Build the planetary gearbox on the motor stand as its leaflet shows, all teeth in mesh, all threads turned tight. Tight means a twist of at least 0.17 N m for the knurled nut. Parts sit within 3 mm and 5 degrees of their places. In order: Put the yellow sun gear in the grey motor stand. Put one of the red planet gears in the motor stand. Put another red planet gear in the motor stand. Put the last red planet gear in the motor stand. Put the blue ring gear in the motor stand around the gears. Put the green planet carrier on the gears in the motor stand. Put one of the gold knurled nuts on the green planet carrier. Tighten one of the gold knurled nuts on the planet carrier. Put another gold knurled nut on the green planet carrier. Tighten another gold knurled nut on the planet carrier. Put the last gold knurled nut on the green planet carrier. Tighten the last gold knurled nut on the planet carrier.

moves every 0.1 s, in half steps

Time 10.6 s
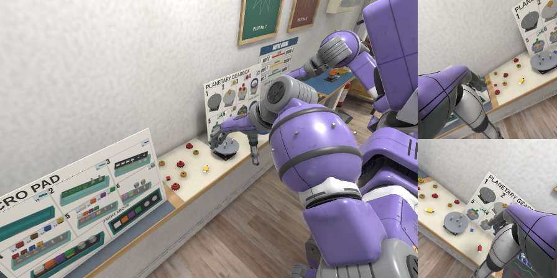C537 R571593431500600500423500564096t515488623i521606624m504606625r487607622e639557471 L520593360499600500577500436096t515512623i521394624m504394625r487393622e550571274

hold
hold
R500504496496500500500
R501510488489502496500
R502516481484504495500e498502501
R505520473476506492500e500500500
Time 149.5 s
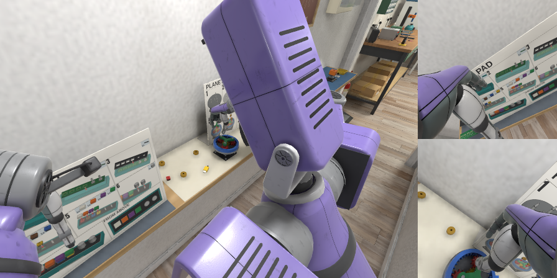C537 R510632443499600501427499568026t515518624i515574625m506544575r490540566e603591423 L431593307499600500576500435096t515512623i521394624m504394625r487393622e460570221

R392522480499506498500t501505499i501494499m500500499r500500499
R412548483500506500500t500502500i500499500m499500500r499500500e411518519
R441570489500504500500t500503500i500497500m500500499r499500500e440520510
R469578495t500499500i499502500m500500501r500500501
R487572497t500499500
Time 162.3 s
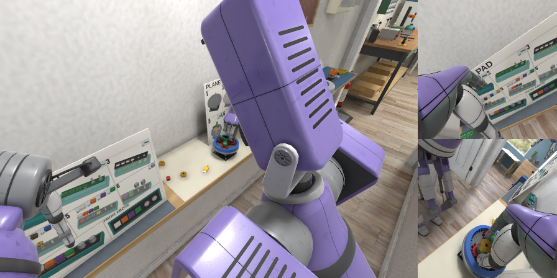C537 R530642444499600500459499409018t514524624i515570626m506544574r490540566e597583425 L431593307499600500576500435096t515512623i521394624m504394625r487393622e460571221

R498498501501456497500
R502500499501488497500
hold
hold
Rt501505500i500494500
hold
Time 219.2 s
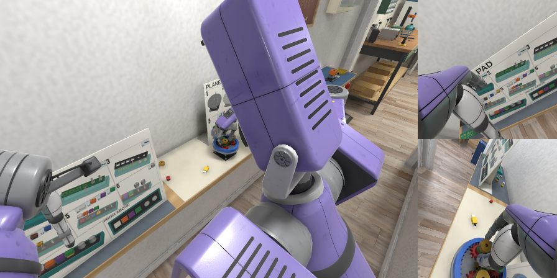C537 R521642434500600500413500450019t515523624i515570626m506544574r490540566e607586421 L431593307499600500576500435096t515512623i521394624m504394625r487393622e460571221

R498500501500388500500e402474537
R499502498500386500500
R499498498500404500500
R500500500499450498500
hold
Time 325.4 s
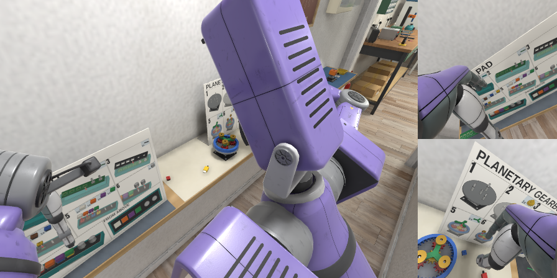C537 R539619457500600500451500587021t515522625i515572625m506543574r490540566e621589413 L431593307500600500576500435096t515512623i521394624m504394625r487393622e460570221

R597510543
R575518534
R546526522e522518476
R521526510e510516488
R506514504
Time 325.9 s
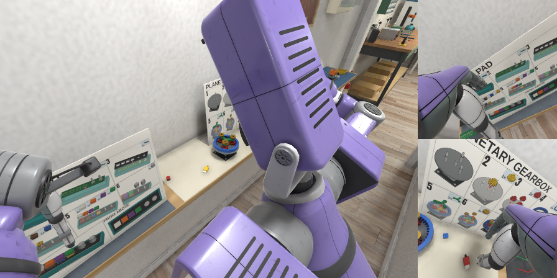C537 R556623465500600500451500587021t515522625i515572625m506543574r490540566e630594405 L431593307500600500576500435096t515512623i521394624m504394625r487393622e460570221

hold
hold
hold
hold
hold
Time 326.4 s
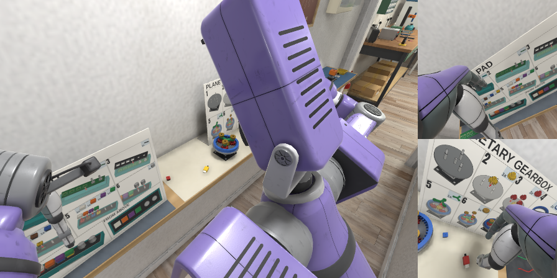C537 R556624465500600500451500587021t515522625i515572625m506543574r490540566e630595405 L431593307500600500576500435096t515512623i521394624m504394625r487393622e460570221

hold
hold
hold
hold
hold
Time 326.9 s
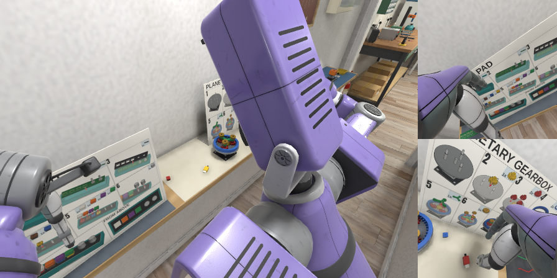C537 R556624465500600500451500587021t515522625i515572625m506543574r490540566e630594405 L431593307500600500576500435096t515512623i521394624m504394625r487393622e460570221

done
